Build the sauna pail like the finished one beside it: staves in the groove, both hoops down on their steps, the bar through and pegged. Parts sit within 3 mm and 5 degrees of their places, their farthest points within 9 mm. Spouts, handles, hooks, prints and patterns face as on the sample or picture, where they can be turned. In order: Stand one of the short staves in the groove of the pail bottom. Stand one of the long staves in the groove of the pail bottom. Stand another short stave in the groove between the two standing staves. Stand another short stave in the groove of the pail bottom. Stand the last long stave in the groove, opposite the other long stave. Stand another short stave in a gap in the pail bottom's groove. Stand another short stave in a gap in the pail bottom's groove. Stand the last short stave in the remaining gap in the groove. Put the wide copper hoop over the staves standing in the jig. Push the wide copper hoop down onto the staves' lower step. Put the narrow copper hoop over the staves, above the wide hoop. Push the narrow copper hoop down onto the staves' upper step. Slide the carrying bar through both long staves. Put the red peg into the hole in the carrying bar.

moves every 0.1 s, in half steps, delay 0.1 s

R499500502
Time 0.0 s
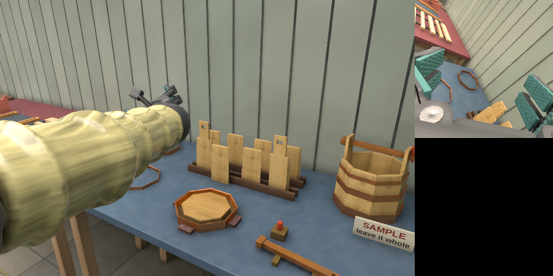C521 R459551451465507594584458534112e457521282

R500500503
R505500506499502502500
R513500513496506502500
R524502521495512504500
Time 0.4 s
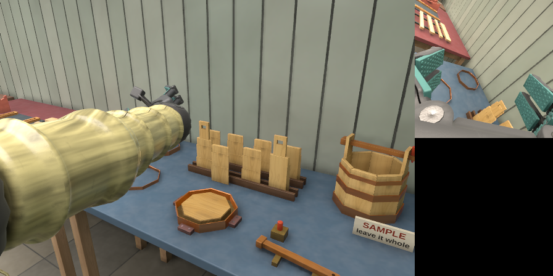C521 R460551452466507594585459534112e458521282

R535504530493516502500e512496517
R544508534492518504500
R552510541489522507500
R557514547488526509500
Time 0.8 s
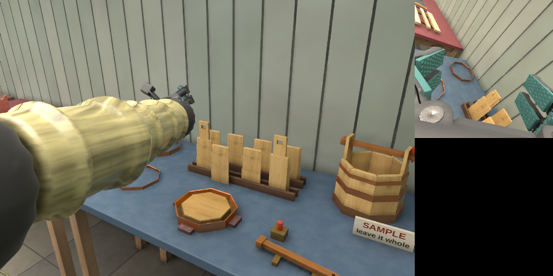C521 R468552458476511596589463526112e460519287

R562516551487530510500
R565520550486532512500
R566522552486534512500
R565526553485534513500
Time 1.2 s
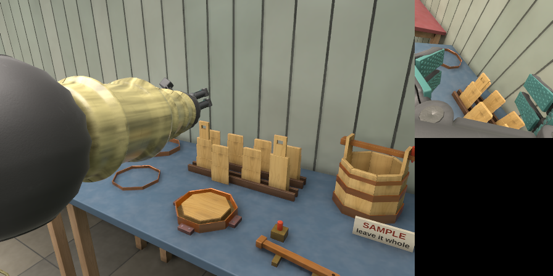C521 R483556470498520598596473508112e465516296

R563530549485536513500
R559532548483536515500
R554536545485534516500
R544538542485534516500e529516561
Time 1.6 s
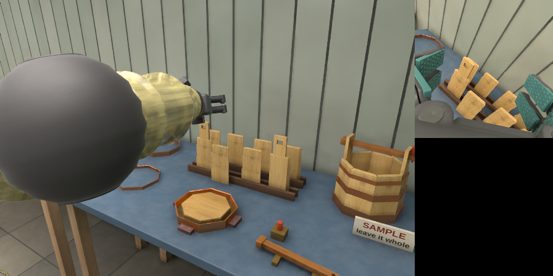C521 R495562479517531593598483488112e472518309

R537540537485532516500e529524558
R531540532486530515500e525524555
R525540527486528515500e522524553
R517538524487524513500e520526546
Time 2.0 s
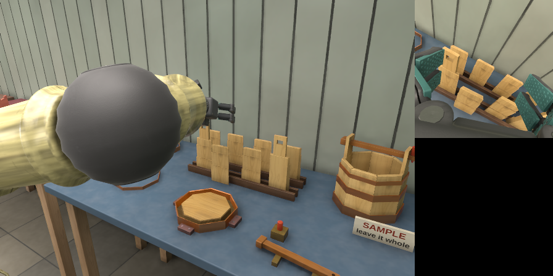C521 R504571487533544583594492467112e478521322

R512534520489520511500e517522544
R508530516491518511500e513518538
R504524511493516509500e511518531
R501518508492510507500e508516522
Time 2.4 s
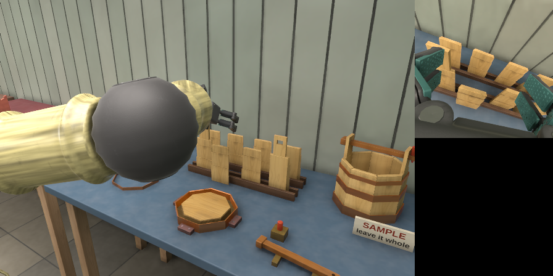C521 R508579492541555572587499451112e482526331

R499512504495506504500
R499506504498504503500
R499500502
hold
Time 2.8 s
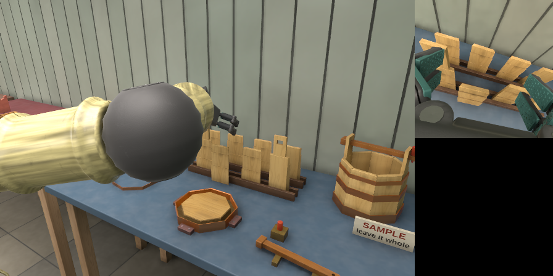C521 R508582493543559569585500447112e483528335

hold
hold
R501514506501500498468
R501530508
R503546510
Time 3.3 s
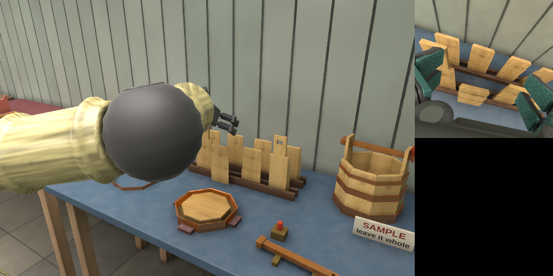C521 R508583493543559569585500447110e483529335

R505554509
R504552508
R502544507
R501534506
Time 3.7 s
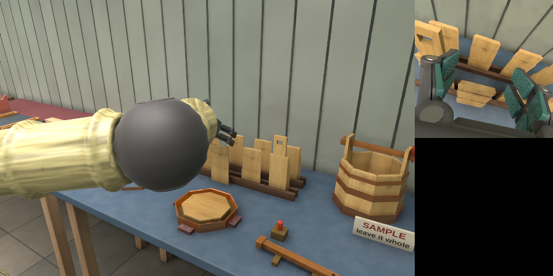C521 R509594495543558569585500447080e485534338

R499526504
R499514502
R500504500500500500460
R500498500500500500460
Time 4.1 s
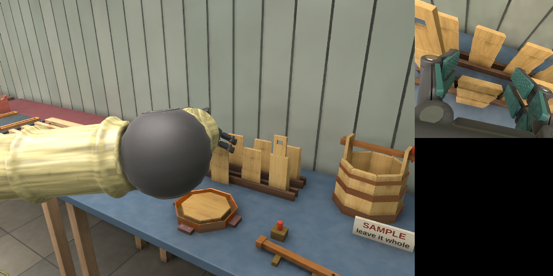C521 R509599496543558569585500447080e486537340

R499496502500500500460
hold
hold
hold
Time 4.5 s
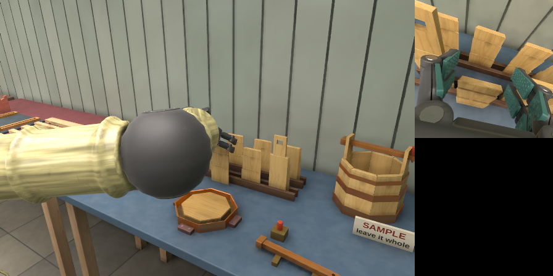C521 R509599496543558569585500447080e485537340

R498500499500500500460
R500500500500500500490
R500500500500500500490
R499500502500500500490
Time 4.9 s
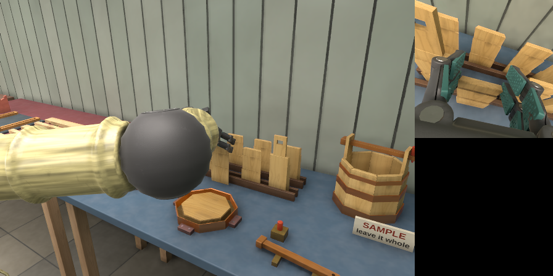C521 R509599496543558569585500447065e485537339

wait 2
R500484500
R498468499
R495458496e496484492
R490458490498504499500
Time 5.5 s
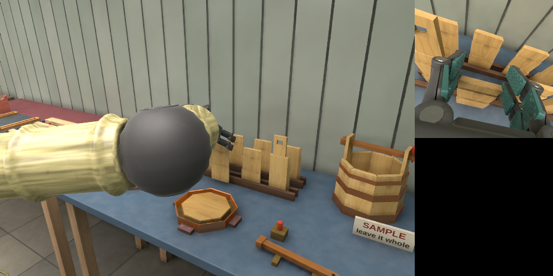C521 R509596496543558569585500447065e485535339

R482470474500512500500
R472482455500522500500
R461490436500530500500
R451490423500536500500
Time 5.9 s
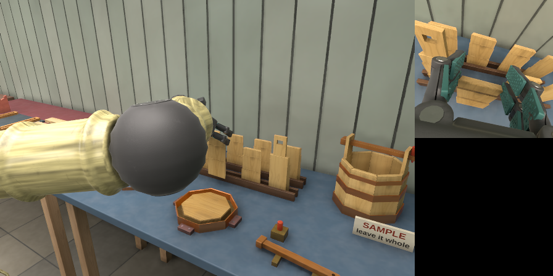C521 R507590492547558566581500442065e484534335

R444490413500540500500
R440488408498544499500
R440490405498544499500e496496489
R440490405498544499500e498496493
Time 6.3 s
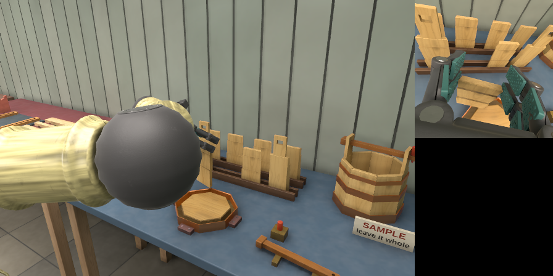C521 R494587471566558548559500419065e483533328

R445490411499542502500e499492502
R450492421499538502500e499492507
R458500437498532499500
R468508453498524499500
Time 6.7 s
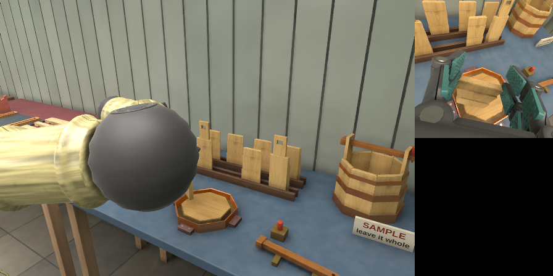C521 R482585452577558527533501405065e482532326

R481518472497516500500
R491524488
R497518498
hold
